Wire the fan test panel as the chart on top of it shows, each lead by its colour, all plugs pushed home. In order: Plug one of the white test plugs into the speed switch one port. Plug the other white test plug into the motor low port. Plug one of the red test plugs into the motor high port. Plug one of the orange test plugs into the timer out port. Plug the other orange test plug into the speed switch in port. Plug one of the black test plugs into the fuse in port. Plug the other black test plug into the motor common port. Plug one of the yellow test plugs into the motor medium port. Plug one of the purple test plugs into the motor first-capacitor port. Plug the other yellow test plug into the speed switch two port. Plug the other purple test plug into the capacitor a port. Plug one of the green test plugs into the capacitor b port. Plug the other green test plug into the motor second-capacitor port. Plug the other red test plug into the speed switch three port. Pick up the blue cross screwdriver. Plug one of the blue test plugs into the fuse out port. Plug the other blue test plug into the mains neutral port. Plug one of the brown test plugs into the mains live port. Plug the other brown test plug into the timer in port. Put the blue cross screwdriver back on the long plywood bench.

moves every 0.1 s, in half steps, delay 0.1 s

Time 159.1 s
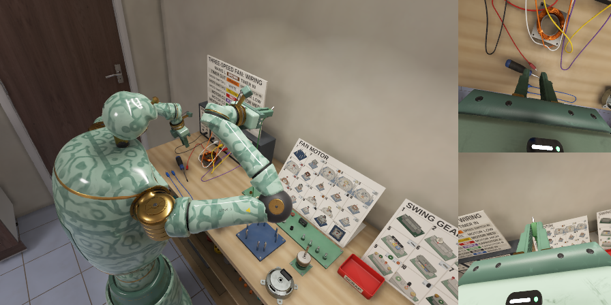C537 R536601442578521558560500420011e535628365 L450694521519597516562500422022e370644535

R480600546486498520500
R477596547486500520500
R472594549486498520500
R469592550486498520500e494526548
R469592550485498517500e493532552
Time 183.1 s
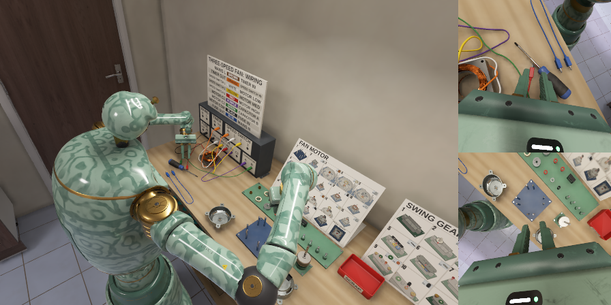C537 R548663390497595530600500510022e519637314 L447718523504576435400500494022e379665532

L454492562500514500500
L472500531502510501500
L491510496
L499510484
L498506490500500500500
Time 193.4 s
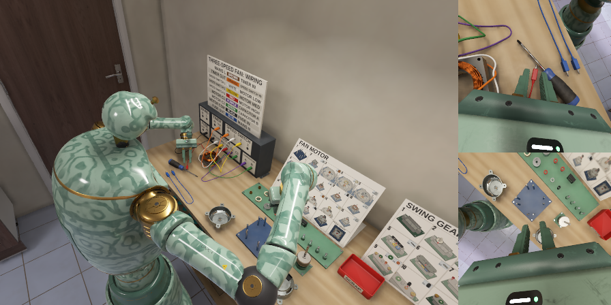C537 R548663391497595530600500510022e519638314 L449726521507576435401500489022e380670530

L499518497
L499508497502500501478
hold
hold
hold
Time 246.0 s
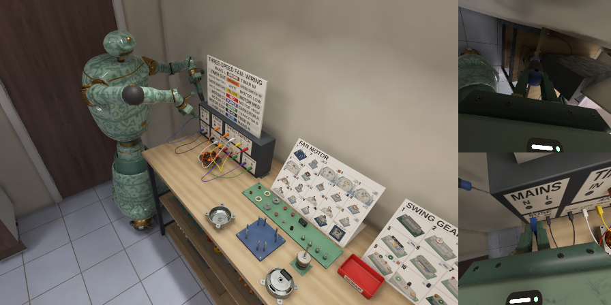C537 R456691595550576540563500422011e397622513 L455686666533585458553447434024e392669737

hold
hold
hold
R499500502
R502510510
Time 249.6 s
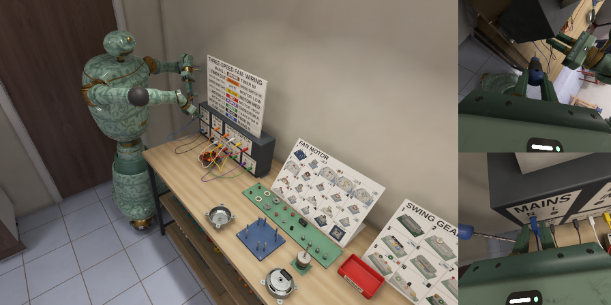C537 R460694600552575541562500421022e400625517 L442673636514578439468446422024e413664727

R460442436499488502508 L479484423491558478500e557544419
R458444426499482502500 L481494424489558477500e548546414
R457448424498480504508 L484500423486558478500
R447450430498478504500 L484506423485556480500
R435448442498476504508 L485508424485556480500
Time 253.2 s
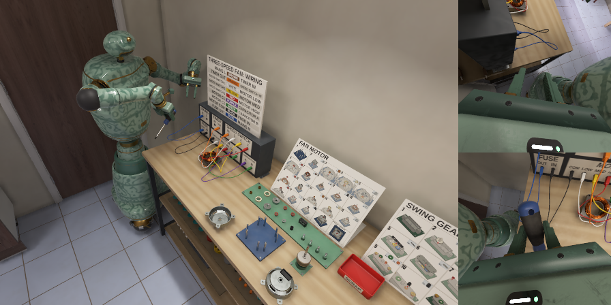C537 R424676556520589540589500454033e364615485 L444679633496576435402483486034e416681714

R481488391476492513500 L561570549516468494500e463526507
R481488391475492510500 L574574527516468494497e486534482
R481488391475490510500 L579576511516468494494e499540464
R480488390475490510500 L579576507516468494500e504542455
R479488392475492510500 L574578498515468496500e505542447
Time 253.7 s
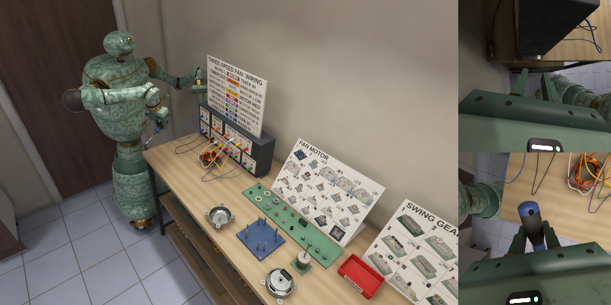C537 R419673527509597521593500462033e352615481 L463698642517583448410492457028e408689715

R479486392473492509500 L568582484515468496500e508544437
R481488400476492508500 L555576473513474495497e507540435
R485490415481494507500 L540562468508484497500e504534442
R489492444487496505500 L525542476
R494496475 L510520489503498499500
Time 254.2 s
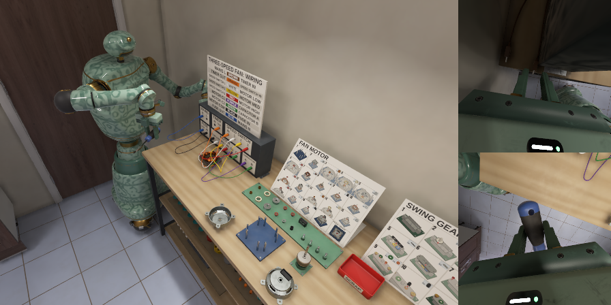C537 R414670501501600503595500468033e345615479 L478717637529588461421499439025e410699700

hold
hold
hold
hold
hold
L501526494498504499497
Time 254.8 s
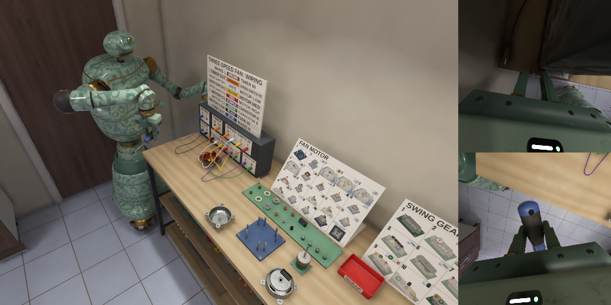C537 R414670499500600501595500469033e345615479 L478718637529588462421500438025e410700697

L502552486498506499500
L504560487500504500500
L503556488
L502536492
L499514497
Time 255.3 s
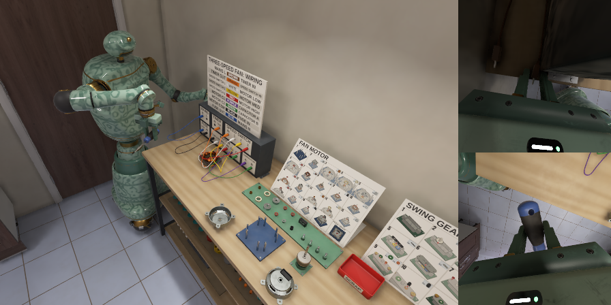C537 R414670499500600501595500469033e345615479 L479731634528588461419499441022e407704694

L499506502501500498478
hold
hold
hold
hold
hold
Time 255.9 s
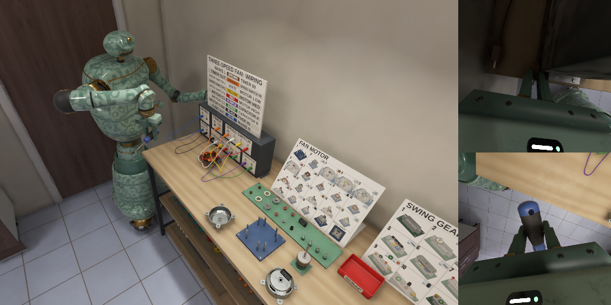C537 R414670500500600501595500469033e345615479 L480732634529587461419501441011e406705693

L482496523e485500517
L469484547e474496541
L463458558499498502500
L464438556
L472422544496500498500
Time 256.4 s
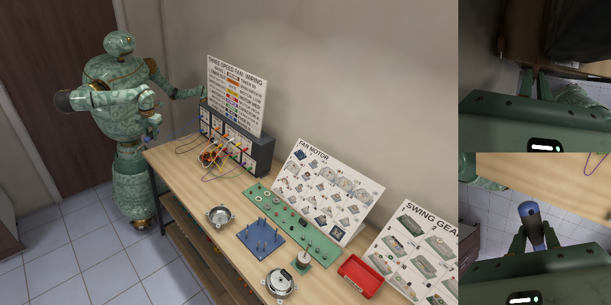C537 R414670500500600501595500469033e345615479 L473726643529587461420500440011e402704701

L479410530492502494500e501464549
L485402517488502492500e506466538
L489398508486500491500e514464531
L494396504486500491500e520460527
L495398502486500491500e523460526
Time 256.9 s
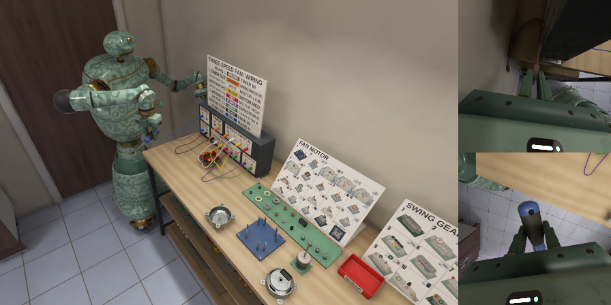C537 R414670500500600501595500469033e345615479 L469701649535581454420500440011e402694714

L496398500487502489500e525458523
L496398500487502489500e524458520
L495398502486500491500e524456518
L495398502485500490500e523456518
L494398499486500489500e522456515
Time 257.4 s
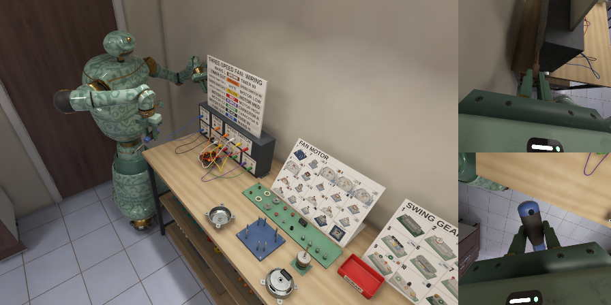C537 R414670500500600501595500469033e345615479 L468673649542572444420500440011e409682720

L494398499484502488500e520460510
L489398495478504485500e515476501
L483400490475506483500e514492494
L475404483473512483500e517498488
L467406477473518483500e521498484
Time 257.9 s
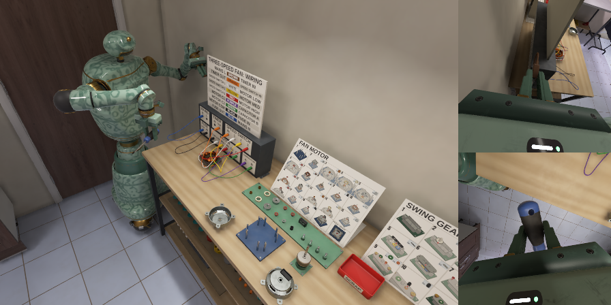C537 R414670500500600501595500469033e345615479 L465645648548554431418500443011e414673722

L459410469475526483500e527496480
L453414464476532486500e533496474
L448420460474534490500e535496468
L443424457476536491500e538494463
L439428455477538493500e541492456
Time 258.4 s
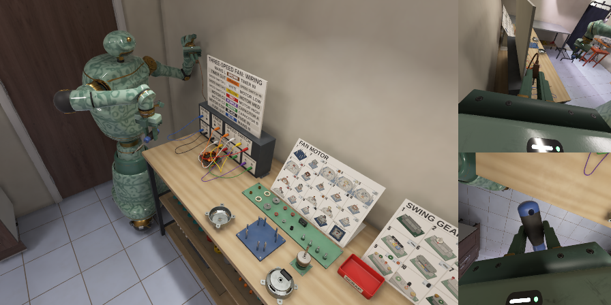C537 R414670500500600501595500469033e345615479 L453622638532530410406500467011e422671717

L441430456476538495500
L451442463479534497500
L463456471486526498500
L478474485492514498500
L493490497496504500500
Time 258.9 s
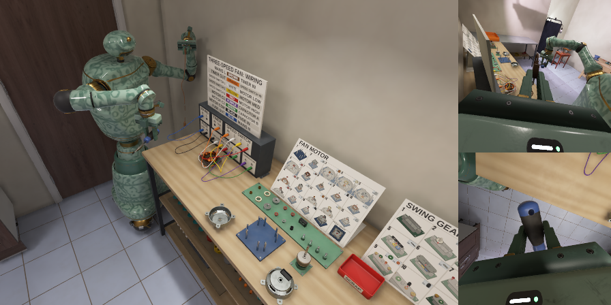C537 R414670499500600501595500469033e345615479 L440606628504513401400500496011e432668706

hold
hold
hold
hold
hold
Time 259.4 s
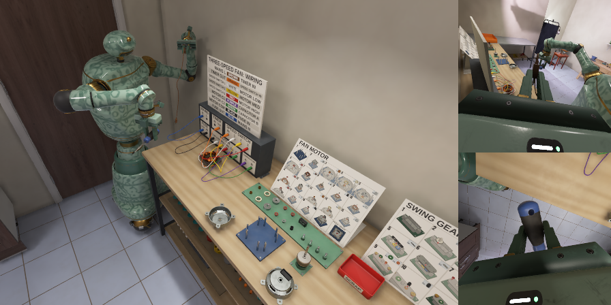C537 R414670499500600501595500469033e345615479 L440606628504512401400500496011e432668705

hold
hold
hold
B499498502
B497494506
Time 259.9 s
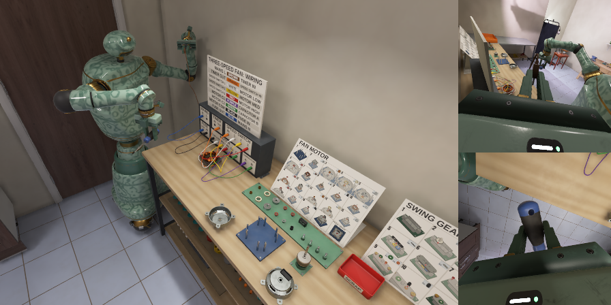C537 R414670500500600501595500469033e345615479 L440606628504512401400500496011e432668705

B494489511
L495498497 B491484516
B489480521
B487476526
B485471530
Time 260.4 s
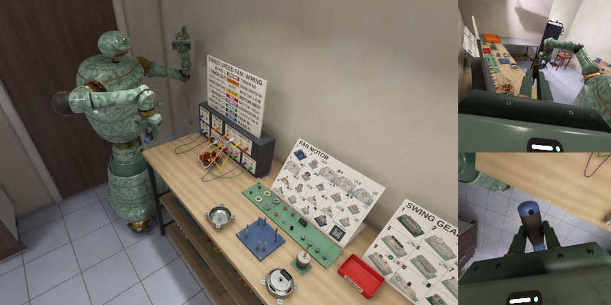C537 R414670498500600501597500475033e346615474 L432606628510512401400500490011e422668704

B483467534
B481465537
B479462540
B478459542
B478457544
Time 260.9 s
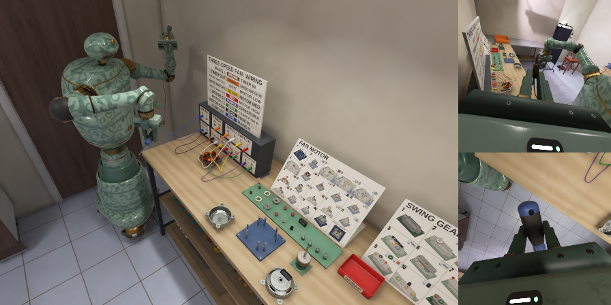C537 R415670495500600501599500488033e350615462 L414606626523512404403500476011e395668700

B477455546
B476454547
B476454548
B477454547
B477454546
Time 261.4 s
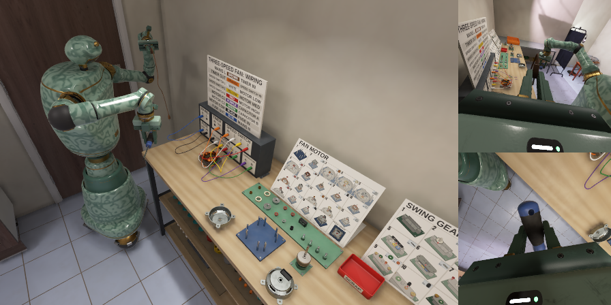C537 R416670491500600501600500506033e358615447 L392606619540512409409500459011e360668689

B477456546
B478458544
B479460541
B481463538
B482466535
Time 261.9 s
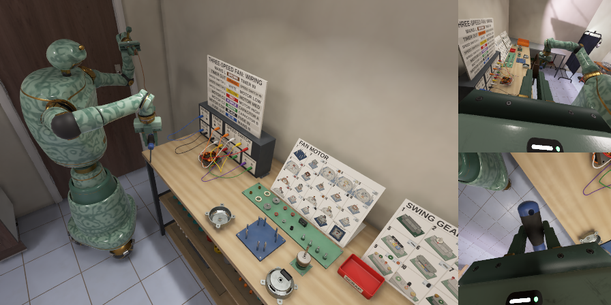C537 R417670487500600501597500523033e368615434 L373606609555512417417500445011e329668673

B483469532
B486473528
B488477524
B490482519
B493487514
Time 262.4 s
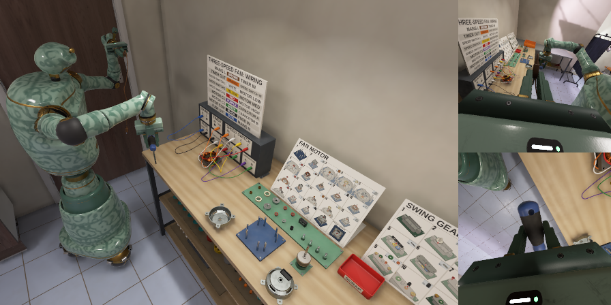C537 R419670484500600501594500533033e376615426 L361606601564512424423500436011e310668659

B495491509
hold
B500496502
R499498502 B502491503
B504483506
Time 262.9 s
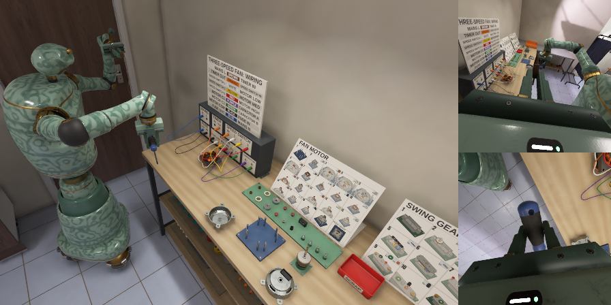C537 R420670484500600501593500536033e378615424 L359606600565512425425500434011e305668655

B505476509
B507469511
B509462513
B510455516
B511449518
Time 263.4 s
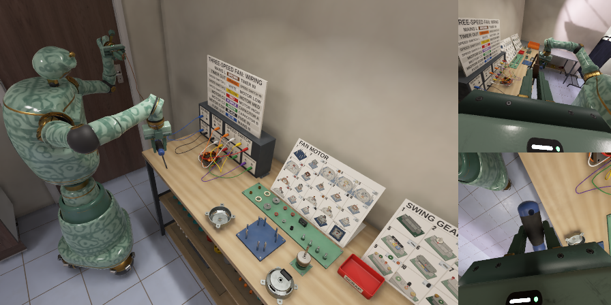C537 R431670475500600501592500539033e390615415 L365606588568512428428500431011e309668643

B513445520
B514441521
B514437522
B515434523
B516433524
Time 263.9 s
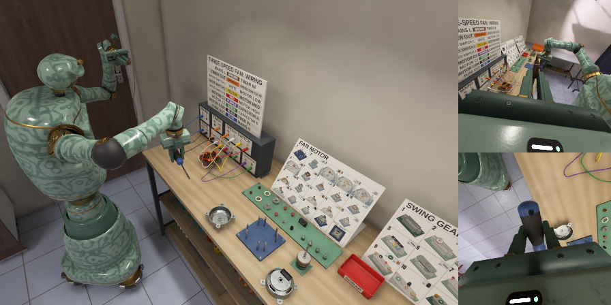C537 R453670460500600501588500547033e417615397 L379606567574512434433500426011e317668618

B516433524
B516433524
B515434524
B514436523
B514439521
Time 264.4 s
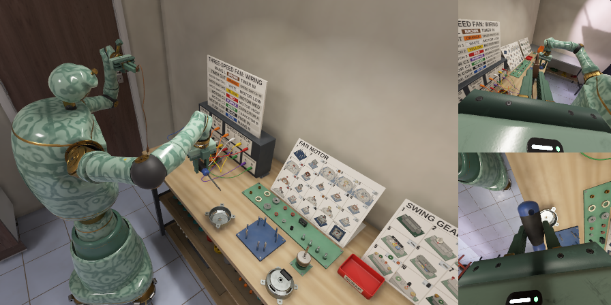C537 R478670446499600501584500554033e449615379 L395606547579512440440500420011e330668590

B513443520
B512448518
B511454516
B509459515
B507466512
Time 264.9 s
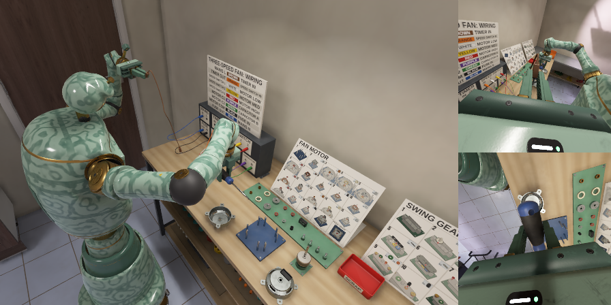C537 R502670434499600501580500560033e477615366 L412606528584512447446500416011e343668568

B506473509
B504480507
B503488505
hold
hold
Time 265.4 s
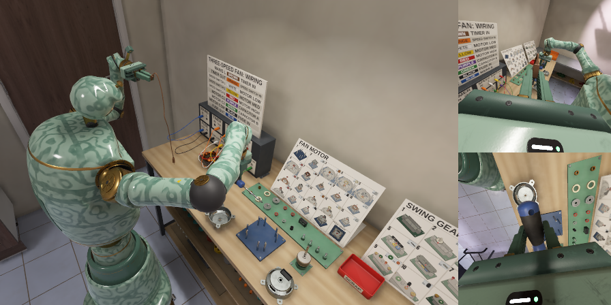C537 R511670431499600501578500563033e490615362 L418606522585512449449500414011e349668558

hold
hold
hold
hold
hold
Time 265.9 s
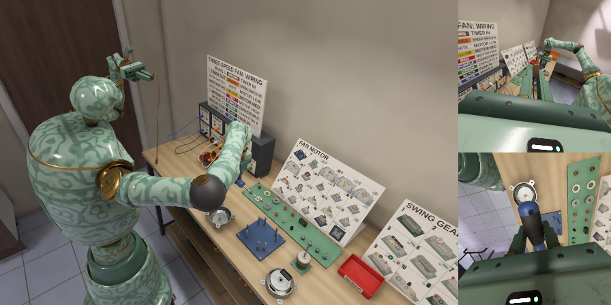C537 R511670431499600501578500563033e490615362 L418606522585512449449500414011e349668558

hold
hold
hold
hold
hold
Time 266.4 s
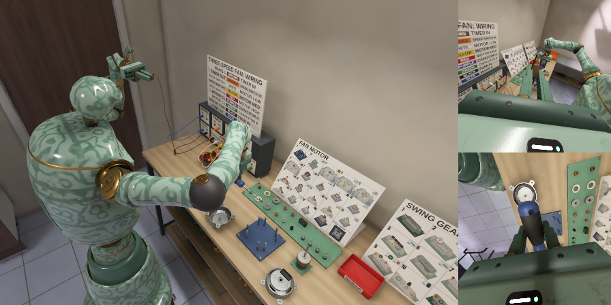C537 R511670431499600501578500563033e490615362 L418606523585512449449500414011e349668558

hold
hold
hold
hold
hold
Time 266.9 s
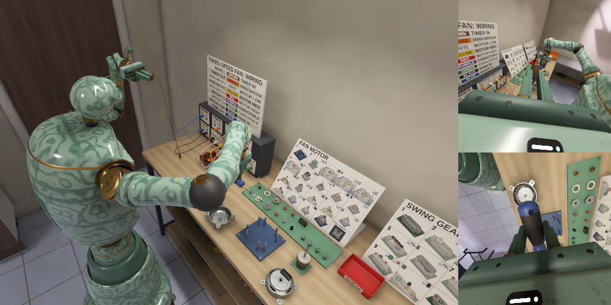C537 R511670431499600501578500563033e490615362 L418606523585512449449500414011e349668558

hold
hold
hold
hold
hold
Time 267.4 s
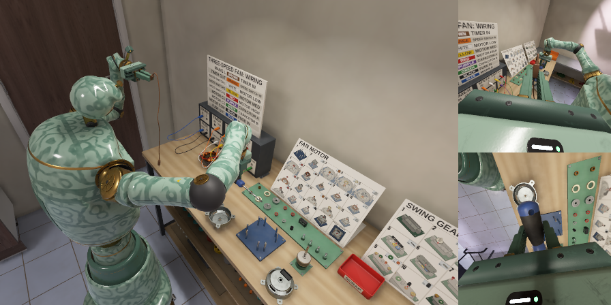C537 R511670431499600501578500563033e490615362 L418606523585512449449500414011e349668558

hold
hold
hold
hold
hold
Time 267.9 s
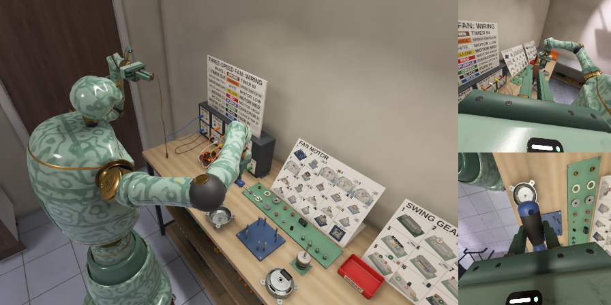C537 R511670431499600501578500563033e490615362 L418606523585512449449500414011e349668558

hold
hold
hold
hold
hold
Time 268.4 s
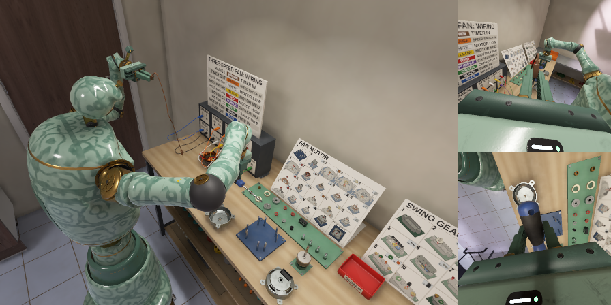C537 R511670431499600501578500563033e490615362 L418606523585512449449500414011e349668558

hold
hold
hold
hold
hold
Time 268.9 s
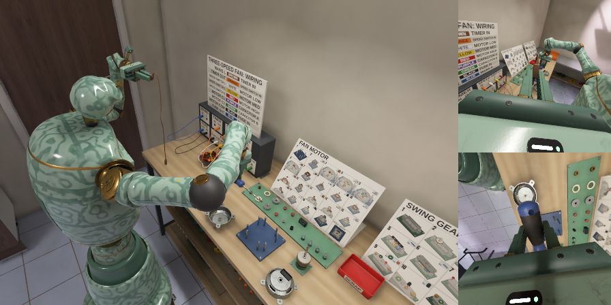C537 R511670431499600501578500563033e490615362 L418606523585512449449500414011e349668558

hold
hold
hold
hold
hold
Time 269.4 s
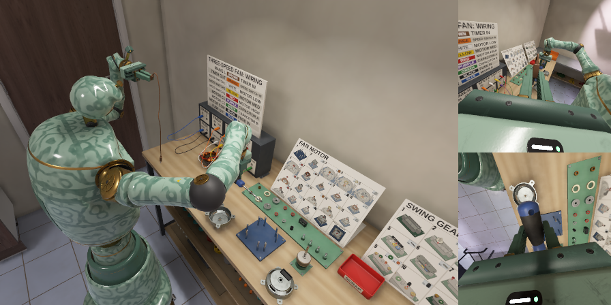C537 R511670431499600501578500563033e490615362 L418606523585512449449500414011e349668558

hold
hold
hold
hold
hold
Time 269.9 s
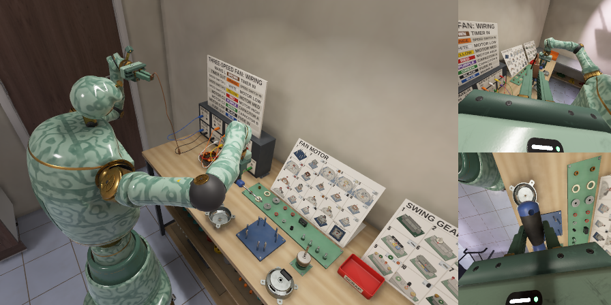C537 R511670431499600501578500563033e490615362 L418606523585512449449500414011e349668558

hold
hold
hold
hold
hold
